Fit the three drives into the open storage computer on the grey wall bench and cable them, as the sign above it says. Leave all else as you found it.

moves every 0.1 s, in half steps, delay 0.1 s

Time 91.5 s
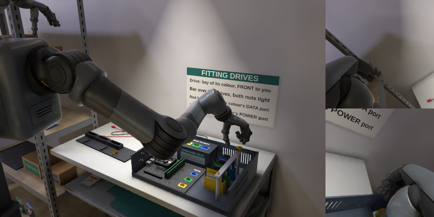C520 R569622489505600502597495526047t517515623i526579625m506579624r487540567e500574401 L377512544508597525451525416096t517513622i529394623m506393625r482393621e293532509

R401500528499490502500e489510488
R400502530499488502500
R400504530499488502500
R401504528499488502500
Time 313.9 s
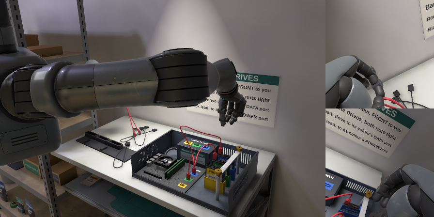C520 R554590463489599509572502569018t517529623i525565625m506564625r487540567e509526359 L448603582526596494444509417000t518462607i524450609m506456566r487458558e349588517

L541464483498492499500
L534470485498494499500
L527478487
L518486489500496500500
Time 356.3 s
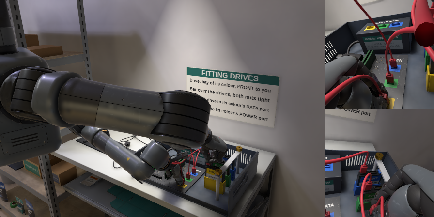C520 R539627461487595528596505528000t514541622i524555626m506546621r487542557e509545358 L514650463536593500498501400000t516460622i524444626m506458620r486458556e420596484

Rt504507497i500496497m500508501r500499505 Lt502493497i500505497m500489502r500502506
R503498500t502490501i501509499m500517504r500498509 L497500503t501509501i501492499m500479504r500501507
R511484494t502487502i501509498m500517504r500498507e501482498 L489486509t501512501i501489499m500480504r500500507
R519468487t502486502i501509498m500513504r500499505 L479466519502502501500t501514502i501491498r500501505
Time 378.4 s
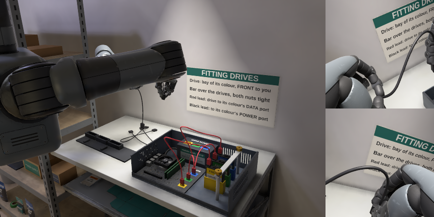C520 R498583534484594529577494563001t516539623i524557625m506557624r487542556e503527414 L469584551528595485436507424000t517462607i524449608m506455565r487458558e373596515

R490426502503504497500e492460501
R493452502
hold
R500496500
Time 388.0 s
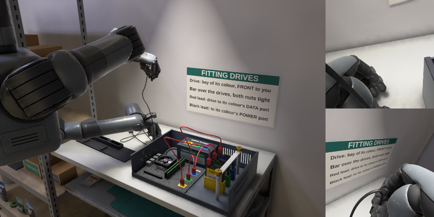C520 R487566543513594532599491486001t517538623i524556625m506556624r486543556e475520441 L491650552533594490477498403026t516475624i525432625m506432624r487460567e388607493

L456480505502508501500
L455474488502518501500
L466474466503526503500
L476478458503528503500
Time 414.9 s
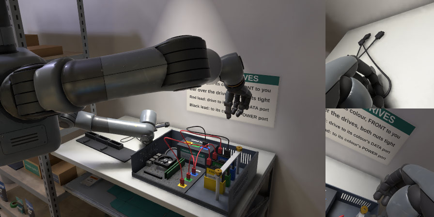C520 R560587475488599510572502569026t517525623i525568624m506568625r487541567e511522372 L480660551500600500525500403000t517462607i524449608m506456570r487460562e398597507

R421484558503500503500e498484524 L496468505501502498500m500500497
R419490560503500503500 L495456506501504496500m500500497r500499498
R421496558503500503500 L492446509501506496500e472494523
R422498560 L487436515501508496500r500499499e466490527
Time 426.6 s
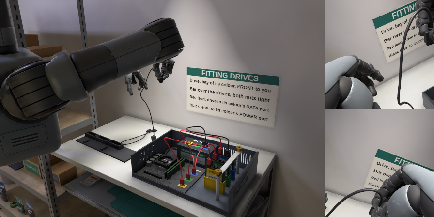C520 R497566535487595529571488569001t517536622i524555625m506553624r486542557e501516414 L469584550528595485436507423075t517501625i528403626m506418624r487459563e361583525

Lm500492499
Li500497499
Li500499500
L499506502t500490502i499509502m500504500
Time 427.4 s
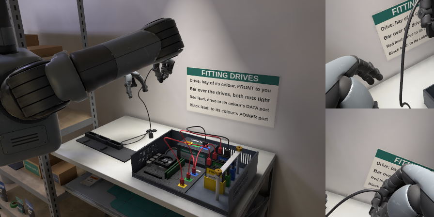C520 R497566535487595529571488569001t517536622i524555625m506553624r486542557e501516414 L469589551528595485436506423077t517498624i528407625m506402625r487460567e359585524

L498568509t500487500i499510500m500512500
L501568508499498502500t500487500i499510500m500512500
L503570505497498503500t500490500i499510500m500512500
L506570502t500491500i499512500m500512500
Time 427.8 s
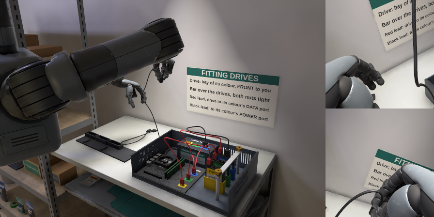C520 R497566535487595529571488569001t517536622i524555625m506553624r486542557e501516414 L469603553527595484436505423049t517484624i527419625m506416625r487460567e357588520

L510570501497498500500t500498500i499506500m500512500
L511568499t500497500i499506500m500506500
L514568499499498502500t500500499i500503499m500501499
L515568497t500495499i500505499m500501499r500500499
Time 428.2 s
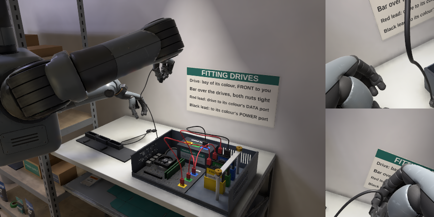C520 R497566535487595529571488569001t517536622i524555625m506553624r486542557e501516414 L470618553526595482437503422031t517477624i526429625m506430625r487460567e358592516

L518564494499500502500t500500499i500501500r500499500
Rt507543474i498473485m500476485 L518562494t500496500i500502500m500503500r500500499
L518556494499498502500t500495499i500503499m500503499r500500497
L515550495i500503499r500500497
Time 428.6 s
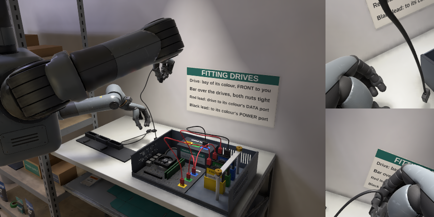C520 R497566535487595529571488569001t517536622i524555625m506553624r486542557e501516414 L474632552524595481437501422026t517475623i525432625m506431624r487460566e361596513

L512542495t500502500i500498500m500500501r500500501
L510532495t500504501r500500503
L505516497m500499501
hold
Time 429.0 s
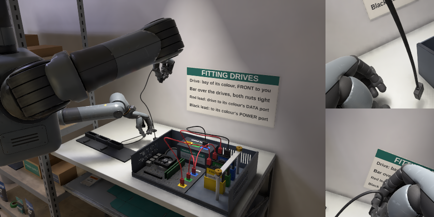C520 R497566535487595529571488569001t516536622i524555625m506553625r486542557e501516414 L477642551524595481438500422025t517474623i525432624m506432625r487460566e365599510

hold
hold
hold
L500500500
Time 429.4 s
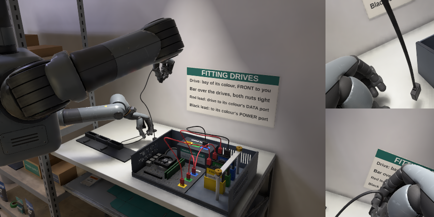C520 R497566535487595529571488569001t516536622i524555625m506553625r486542557e501516414 L477642551524595481438500422026t517474624i525432624m506432625r487460567e365599510

hold
hold
hold
hold
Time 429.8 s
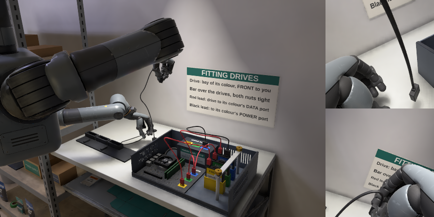C520 R497566535487595529571488569001t516536622i524555625m506553625r486542557e501516414 L477642551524595481438500422026t517475624i525432624m506432625r487460567e365599510

hold
hold
hold
L502500491497484500500e506508487
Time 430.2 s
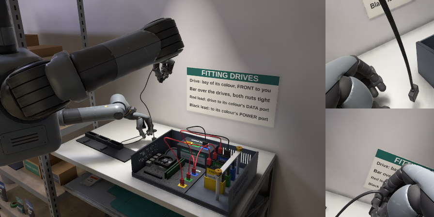C520 R497566535487595529571488569001t516536622i524555625m506553625r486542557e501516414 L477642551524595481438500422026t517474624i525432624m506432625r487460567e365599510

L506502481496468499500e513522469
L508504475498462499500e521528457
L507504474498460499500e525528456
L507504474498460499500
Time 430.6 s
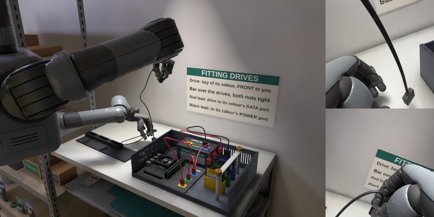C520 R497566535487595529571488569001t516536622i524555625m506553625r486542557e501516414 L478643548528595484453499411026t517475624i525432624m506432625r487460567e367603505

L508504475498462499500
L511504475497462500500
L515502476497464500500
L530500481500474500500
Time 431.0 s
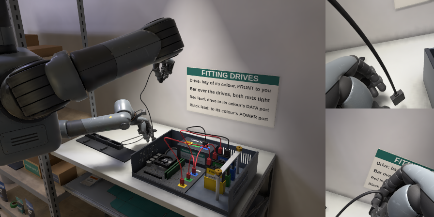C520 R497566535487595529571488569001t516536622i524555625m506553625r486542557e501516414 L480643543532594491481498402026t517475624i525432624m506432625r487460567e374608496

L542498488500486500500
L531500495
hold
hold
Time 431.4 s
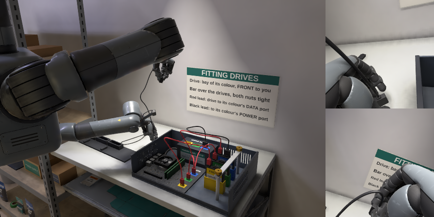C520 R497566535487595529571488569001t516536622i524555625m506553625r486542557e501516414 L487643540533594495494497400026t517475624i525432624m506432625r487460567e383608493

hold
hold
L497498503502496501500t500497500i500502500m500503500
L495496503503490505500t500494500i500504500m500505500
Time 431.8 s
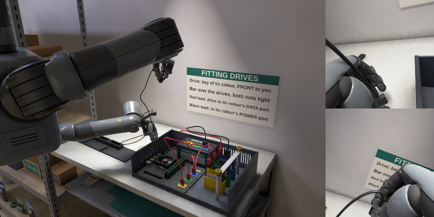C520 R497566535487595529571488569001t516536622i524555625m506553625r486542557e501516414 L487643540533594495494497400026t517475624i525432624m506432625r487460567e383608493

Lm500505500
Lt500495500i500504500m500505500
Lt500496500i500504500m500505500
Lt500496500i500504500m500505500
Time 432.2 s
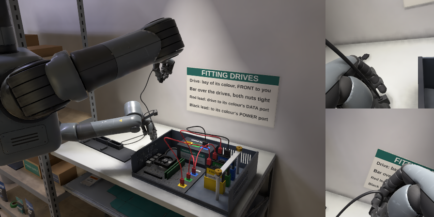C520 R497566535487595529571488569001t516536622i524555625m506553625r486542557e501516414 L486643541531595498498498400016t517469624i525436624m506437625r487460567e384608492

Lt500496500i500504500m500505500
Lt500496500i500504500m500505500
Lt500496500i500504500m500505500
Lt499500500i500505500m500501500
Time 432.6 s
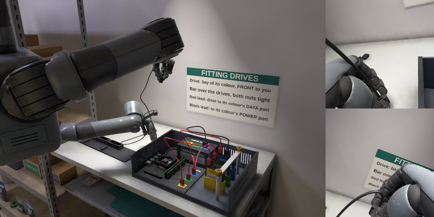C520 R497566535487595529571488569001t516536622i524555625m506553625r486542557e501516414 L486643541531595498498498400007t517465624i525440625m506443625r487460567e384608492

Lt501490496i500504498m500505497r500500499
Ri498473484m500476483 Lt504471486i499512494m500513492r500500497
Lt507456474i498520490m500521487
Lt508454470i498523488m500523485r500500497
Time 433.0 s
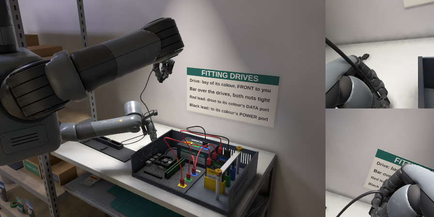C520 R497566535487595529571488569001t516536622i524555624m506553625r486542557e501516414 L486643541531595498498498400003t517463623i524442624m506445624r487460566e384608492

Lt508456471r500500497
R508502497 L497494500500502500500t508457472i498524488r500500497
R537512487500498500500 L497474500503510500500r500500497
R571524476500496500500 L494452500504520498500r500500497e480496520
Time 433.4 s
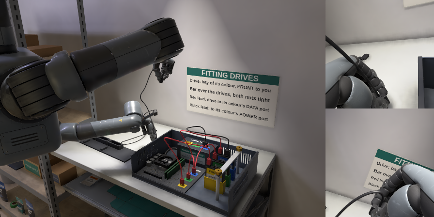C520 R498567535487595529571488569001t516536622i524554624m506553624r486542557e501516414 L486642541531595498498498400001t517461622i524442624m506444624r487460562e384608492

R598532466502494501500 L496434499506526500500e475492529
R615538459503494500500 L498424496506530500500r500499497
R621538451501492498500e522518456 L504424490506532500500
R622538447500492500500e518518460 L509430484506532500500
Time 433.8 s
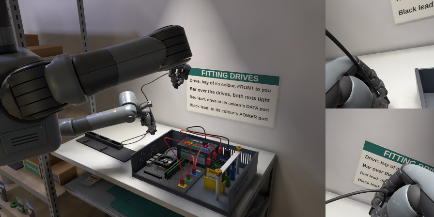C520 R517573529486595530568487572001t516536622i524554624m506553624r486542557e506521406 L485629541531595496480502402001t517461622i524442624m506444624r487459559e379607497

R621534443501492498500e516518463 L517436478506530500500r500499499
R619536436501492498500e514520465 L526446467504526498500
R617532429501492498500 L538458456503522500500
R608534421500492497500 L549466450503520500500
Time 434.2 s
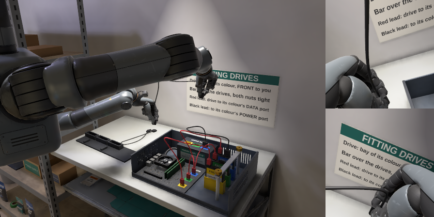C520 R543581516485594529564487576001t516536622i524554624m506553624r486542557e509524397 L488616536531595493459507409001t517461622i524442624m506444624r487458557e380604502

R592536415500492497500 L560476446503518500500
R571536411500492497500 L567484447503516500500
R543540408500492497500e508520436 L574490448503514500500
R514546404500492500500e504510425 L577496453501512498500
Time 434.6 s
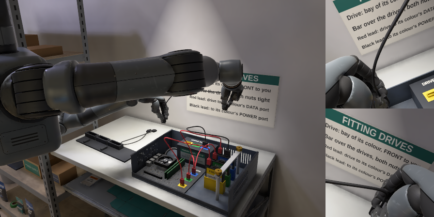C520 R563589498485595529559485579001t516536622i524554624m506553624r486542557e512532388 L501610524530595491447509416001t517461622i524442624m506444624r487458557e390603503

R487552405500492500500 L581502459501508498500
R469556410t508543475 L581508464501506498500e562478493
R457560421500496500500 L577518472501506498500e556476493
R457562436 L566528478
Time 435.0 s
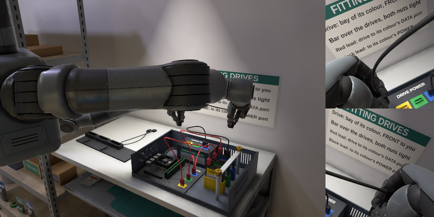C520 R561600478484595528555485582001t516536622i524554624m506553624r486542557e512533370 L518611515529595490441510420001t517461622i524442624m506444624r487458557e404599501

R464566459 L555538482e536482494
R474564481499498502500 L543546487e525480508
R487560497 L529550494e515488505
R495550506 L521546497e510496495
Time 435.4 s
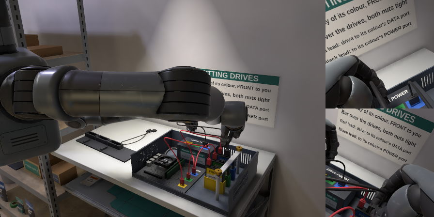C520 R554614467483594528554485583001t516536623i524554624m506553624r486542557e510535362 L531618510529595490440510421001t517461622i524442624m506444624r487458557e413594500

R498538506 L514534496e507498498
R499524504 L510522495t508456471m500524485r500499500e505496504
Le500498503
hold
